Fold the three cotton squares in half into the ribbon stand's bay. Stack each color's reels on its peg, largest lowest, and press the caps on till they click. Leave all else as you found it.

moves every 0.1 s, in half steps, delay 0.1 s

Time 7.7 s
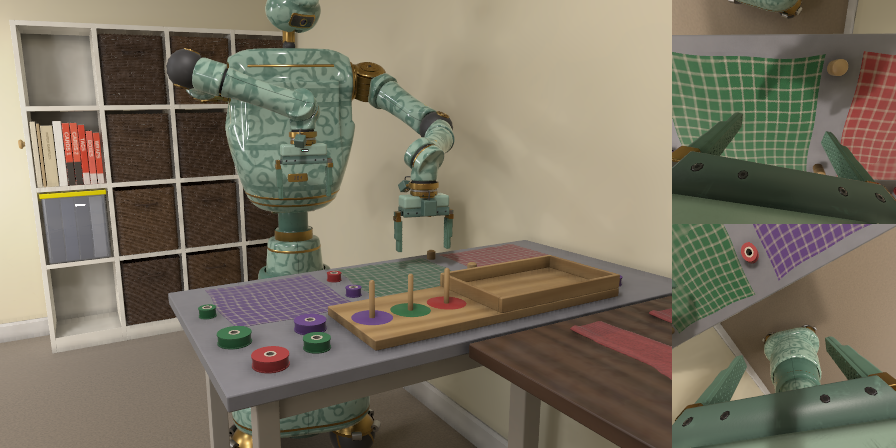C511 R480551595500600501402500479110e411472591 L551580572501600499598499521110e569511641

hold
R500500502
R503500506504502498500
R506500513507506495500e492504499 L500498502
R511500523513510490500e492504499
R516498530517512488500e488504499
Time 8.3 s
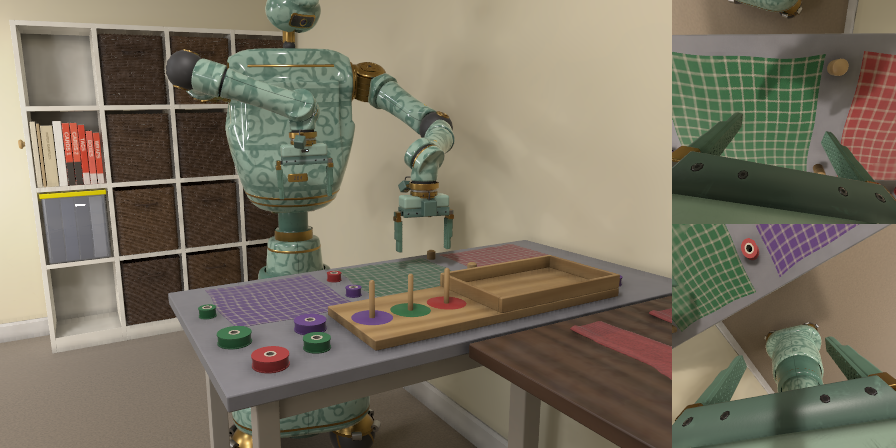C511 R480551596502600504402502481110e410473591 L551580572501600499598499521110e569512641

R523496538522516483500e488508499
R527494545528522481500e486512500
R534488548534528478500e482514500 L498500500
R540478550539532475500e480516500
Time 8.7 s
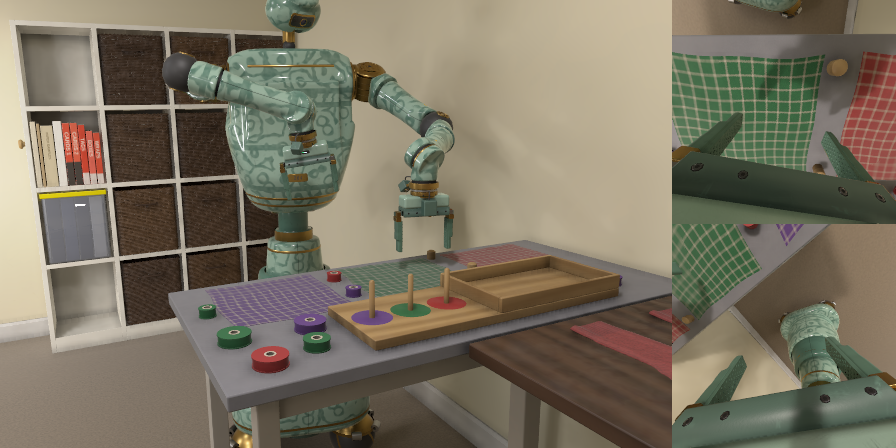C511 R485550604515597519401516495110e408474591 L551580572501600499598499521110e569511641

R544468549543538475500e472518499
R549458543547546474500e470520500
R554448532553552472500e470520502
R556436518559556471500e466522504
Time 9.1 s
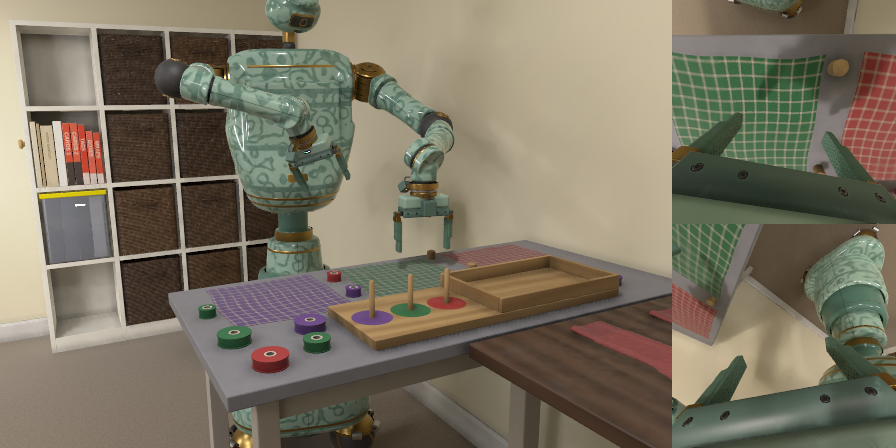C511 R495544615541582540410529531110e403478591 L551580572501600500598499521110e569512641

R553430502563562474500e464528506
R548426480566568478500e464526506
R543428455570572480500e462524506
R530436432574576481500e461526509
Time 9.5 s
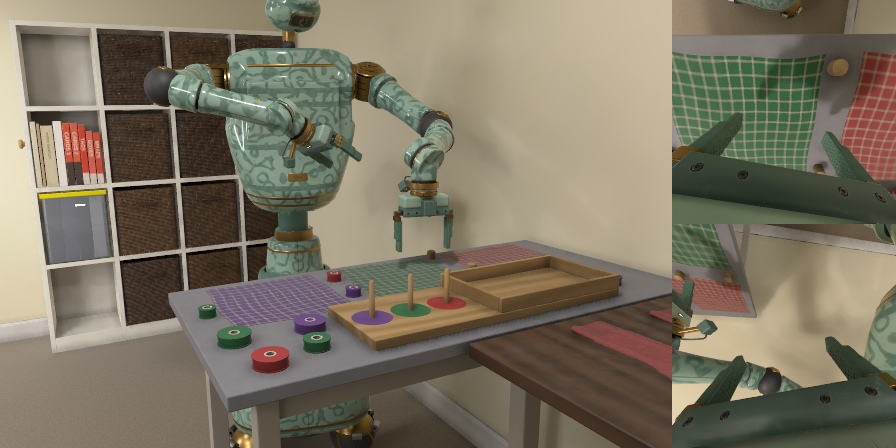C511 R507529615574550544442516580110e396482592 L551580572501600499598499521110e569511641

R516446412579580483500e459528511
R498464394579582487500
R478488382580582493500
R458512382580582495500
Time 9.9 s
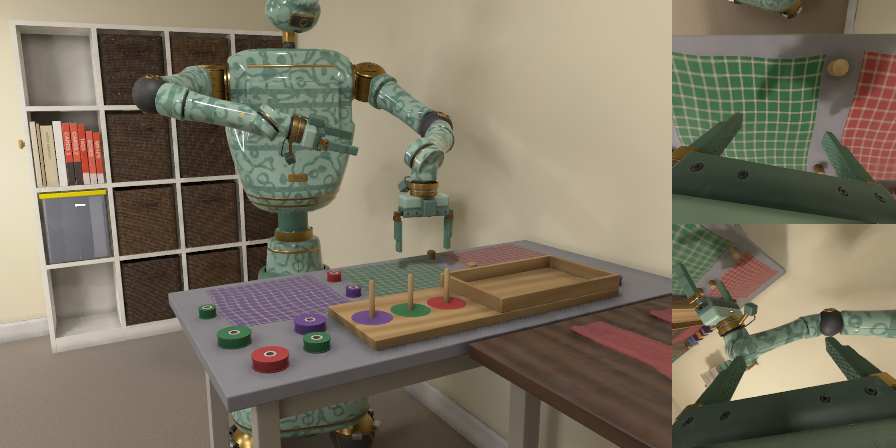C511 R511518596596524512497465594110e387487594 L551580572501600499598499521110e569512641

R438534384580584499500e460526519
R419558397581582503500e460524519
R404576417577580507500e462520519
R394590440574576511500e464516518
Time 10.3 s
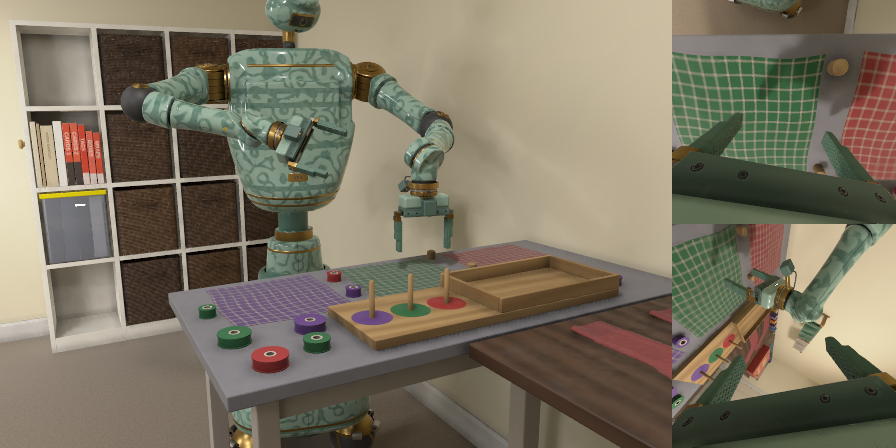C511 R498525571590530468542420543110e379491598 L551580571501600499598500521110e569511641

R387596465572572514500e466516520
R382598490568570516500e468516520
R383592512563564521500e470512520
R385584532559558523500e472510519
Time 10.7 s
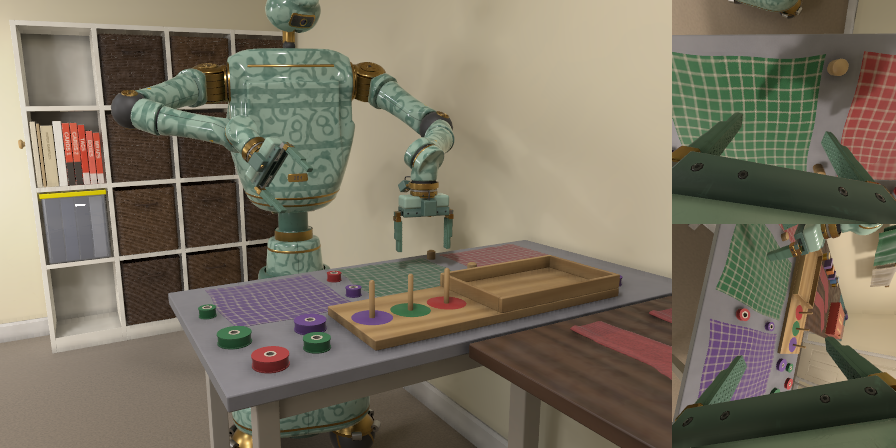C511 R474545562561562451554422469110e371495602 L551580571501600499598499521110e569512641

R393574545555552524500e474508517
R400562556551546524500e474508517
R409550561547538523500e478506517
R419538562541532521500e482502514
